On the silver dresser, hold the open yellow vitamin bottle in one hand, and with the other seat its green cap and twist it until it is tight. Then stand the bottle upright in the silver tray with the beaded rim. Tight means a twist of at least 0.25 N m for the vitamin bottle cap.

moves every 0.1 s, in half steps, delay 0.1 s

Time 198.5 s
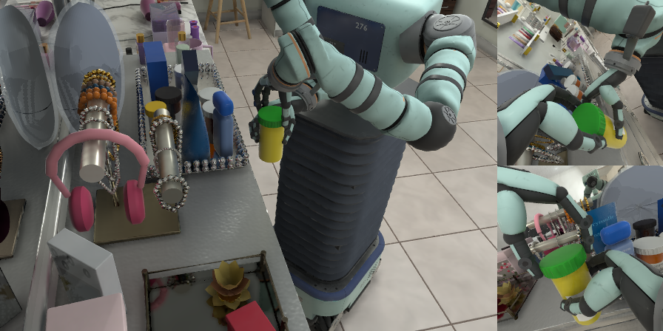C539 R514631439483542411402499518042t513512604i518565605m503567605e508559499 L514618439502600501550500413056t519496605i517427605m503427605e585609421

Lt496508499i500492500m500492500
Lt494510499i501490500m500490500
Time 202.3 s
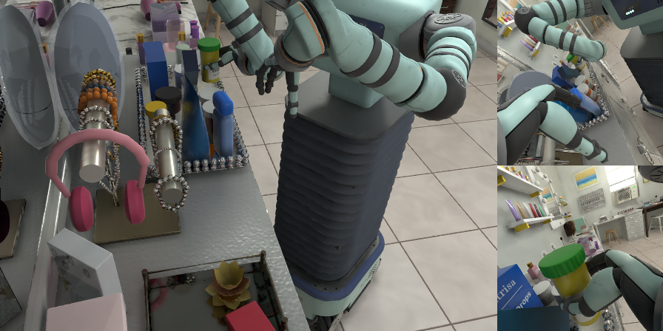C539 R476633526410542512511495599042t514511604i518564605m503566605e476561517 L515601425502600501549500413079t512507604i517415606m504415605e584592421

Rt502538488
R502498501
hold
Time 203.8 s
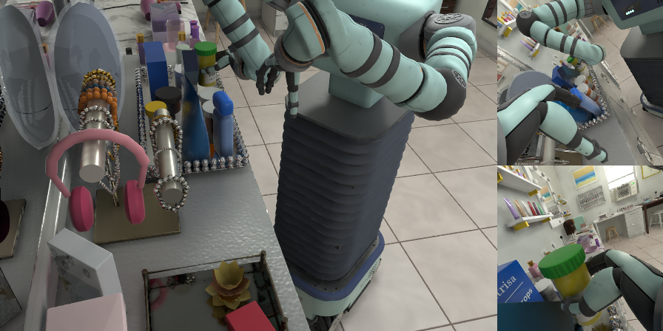C539 R473637526409539511511497599042t514511604i518564605m503566605e474565517 L515601425502600501549500413079t512507604i517415606m504415605e584592421

R501530503
R503524502
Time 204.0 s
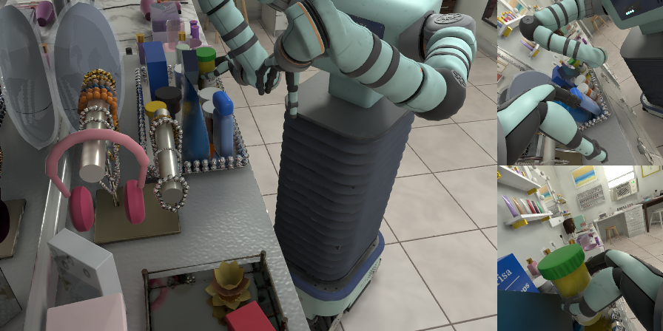C539 R473640526409539511511498599042t512511604i518564605m504567605e474568515 L515601425502600501549500413079t512507604i517415606m504415605e584592421

R503516502
R502512501
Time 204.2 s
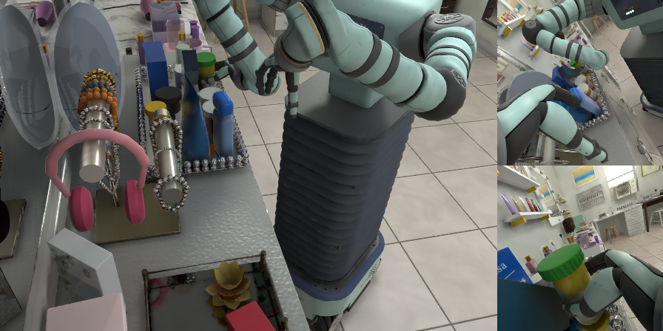C539 R473644526409539511511497599042t511511604i518564605m504567605e473571514 L515601425502600501549500413079t512507604i517415606m504415605e584592421

R501510503e493518501
R501504503t505537488m500485496e495514502
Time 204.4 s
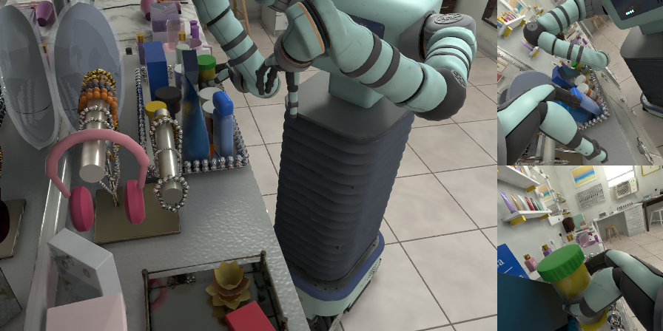C539 R473645526409539511511498599042t511511604i518564605m504567605e473573513 L515601425502600501549500413079t512507604i517415606m504415605e584592421

Re497504501
hold
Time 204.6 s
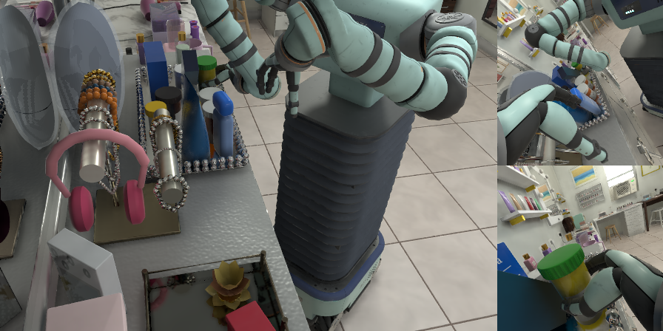C539 R473646526409539511511498599042t513511604i518564605m504567604e472574514 L515601425502600501549500413079t512507604i517415606m504415605e584592421

hold
R499498502
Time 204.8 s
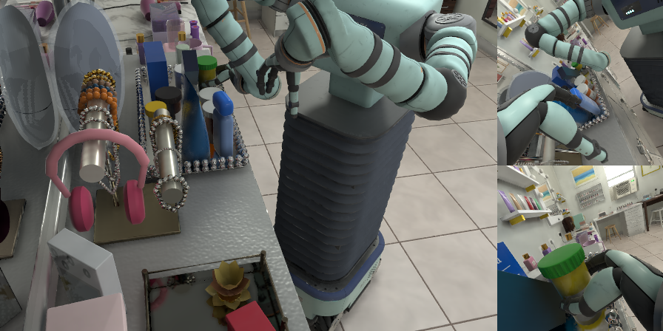C539 R473646526409539511511498599042t514511604i518564605m504567604e472575514 L515601425502600501549500413079t512507604i517415606m504415605e584592421

hold
hold
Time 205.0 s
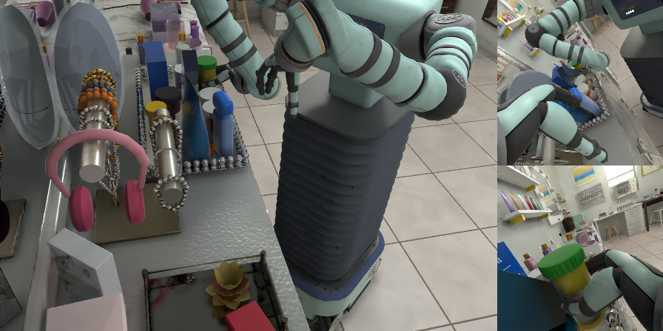C539 R473646526409539511511498599042t514511604i518564605m504567604e472575514 L515601425502600501549500413079t512507604i517415606m504415605e583592421

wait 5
Rt501535490i499479495m500486497
Rt500518497i499490498m500493498
Rt500499500i501500500m501500500
Ri500501500m500501500
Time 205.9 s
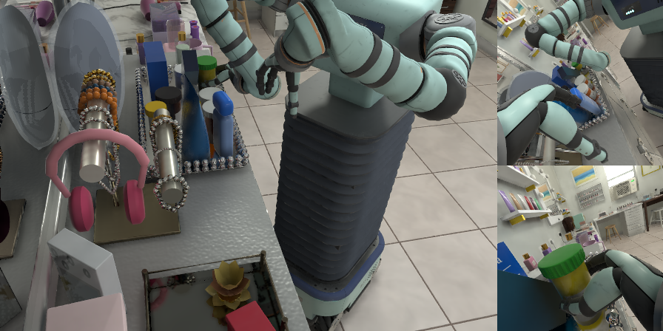C539 R473646526409539511511498599043t514510604i517565605m504567605e472574514 L515601425502600501549500413079t512507604i517415606m504415605e584592421

Rt500499500i500501500m500501500
Rt500499500i500502500m500502500
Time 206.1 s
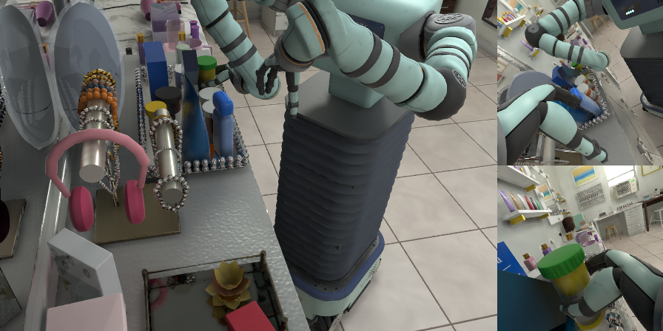C539 R473646526409539511511498599046t514508604i518566605m504568605e472575514 L515601425502600501549500413079t512507604i517415606m504415605e584592421

Rt500498500i500503500m500503500
Rt500492499i500509500m500509500
Rt499489500i500513500m500514501
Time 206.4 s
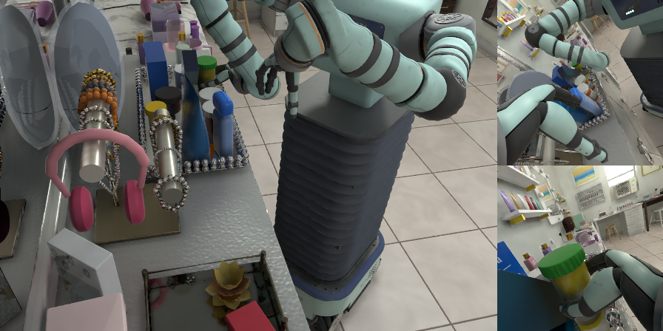C539 R473646526409539511511498599049t514507604i518568605m504570605e472575514 L515601425502600501549500413079t512507604i517415606m504415605e584592421

Rt499491500i500510500m499511500
Rt499496500m499504500
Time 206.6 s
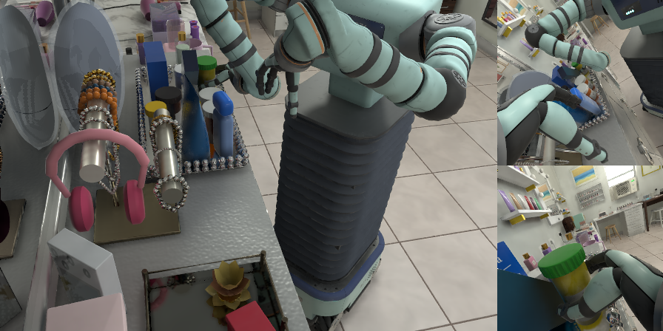C539 R473646526409539511511498599062t514502604i518575606m504577605e472575514 L515601425502600501549500413079t512507604i517415606m504415605e584592421

hold
hold
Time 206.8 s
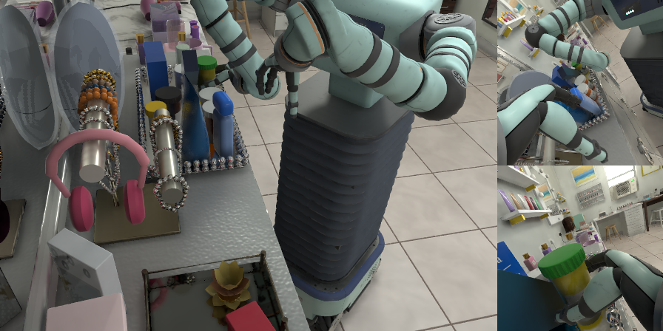C539 R473646526409539511511498599071t513498604i518580606m503582605e472575514 L515601425502600501549500413079t512507604i517415606m504415605e584592421

R509494500
R519488499
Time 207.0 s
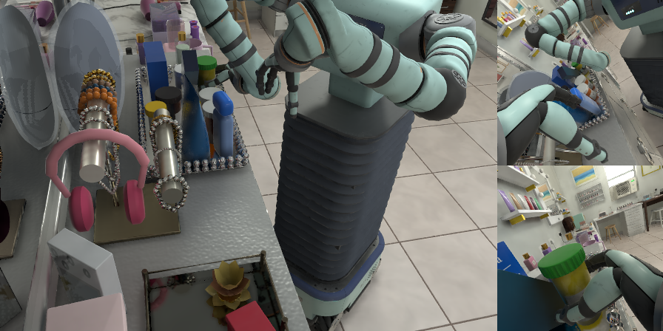C539 R473646526409539511511498599070t513498604i518580606m503581605e472575514 L515601425502600501549500413079t512507604i517415606m504415605e584592421

R533478498
R549470495
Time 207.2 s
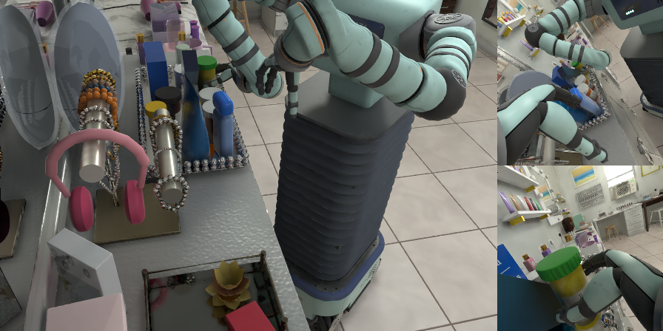C539 R476644526409539511511498599070t513498604i518580606m503581605e473574513 L515601425502600501549500413079t512507604i517415606m504415605e584592421

R561460493
R568452493
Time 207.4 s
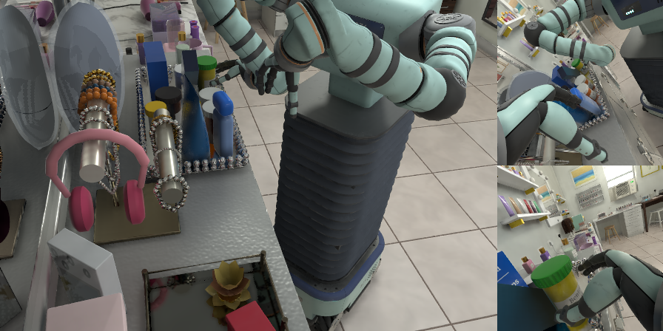C539 R482641525409539511511498599070t513498604i518580606m503581605e475573511 L515601425502600501549500413079t512507604i517415606m504415605e584592421

R566452494
R558456496
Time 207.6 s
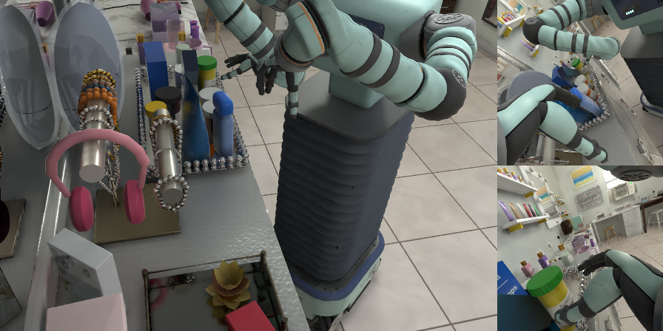C539 R490636524409539511511498599070t513498604i518580606m503581605e479571509 L515601425502600501549500413079t512507604i517415606m504415605e584592421

R542466499e530478487
R528478500e527482490
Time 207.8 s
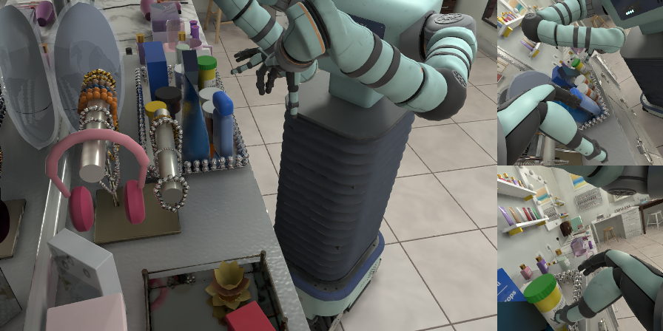C539 R496631523409539511511498599070t513498604i518580606m503581605e482570507 L515601425502600501549500413079t512507604i517415606m504415605e584592421

R516488500e517488494
R506494501
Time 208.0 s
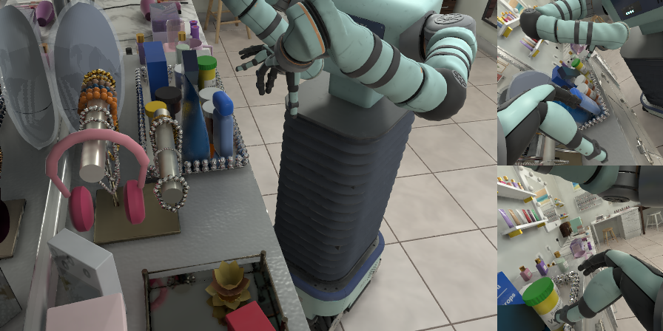C539 R498629523409539511511498599070t513498604i518580606m503581605e485567506 L515601425502600501549500413079t512507604i517415606m504415605e584592421

hold
L501496503
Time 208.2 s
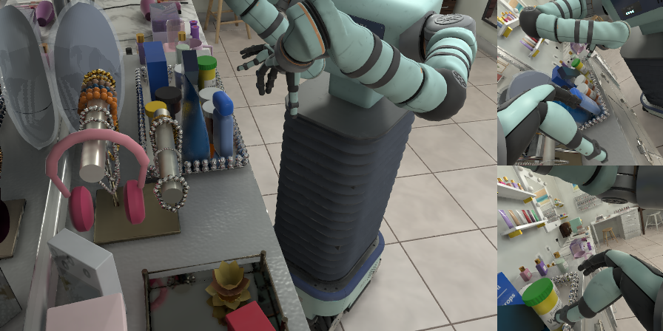C539 R498629523409539511511498599070t513498604i518580606m503581605e486567506 L515601425502600501549500413079t512507604i517415606m504415605e583592421

hold
hold
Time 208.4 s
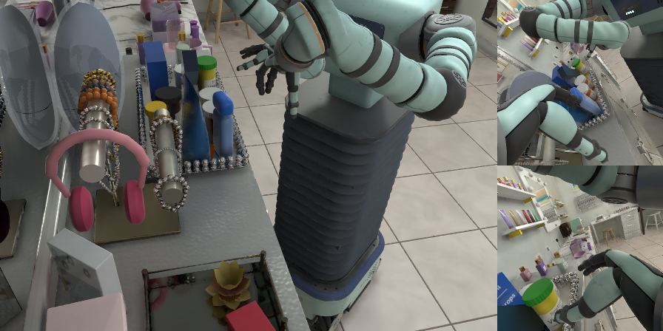C539 R498629523409539511511498599070t513498604i518580606m503581605e486567506 L515601425502600501549500413079t512507604i517415606m504415605e584592421

hold
hold
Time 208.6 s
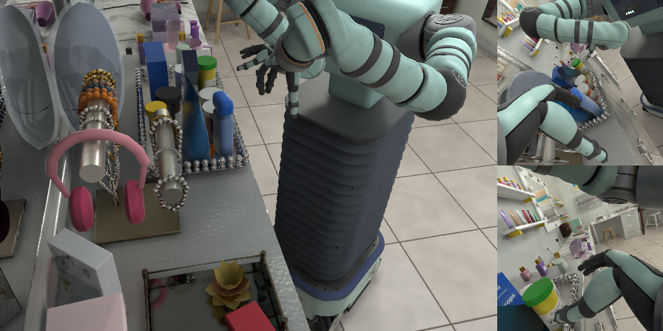C539 R498629523409539511511498599070t513498604i518580606m503581605e486567506 L515601425502600501549500413079t512507604i517415606m504415605e584592421

hold
hold
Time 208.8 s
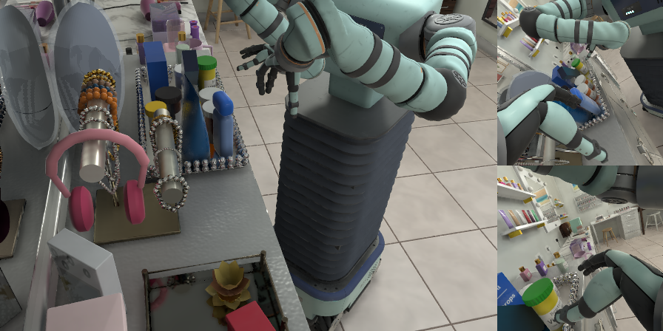C539 R498629523409539511511498599070t513498604i518580606m503581605e486567506 L515601425502600501549500413079t512507604i517415606m504415605e584592421

done
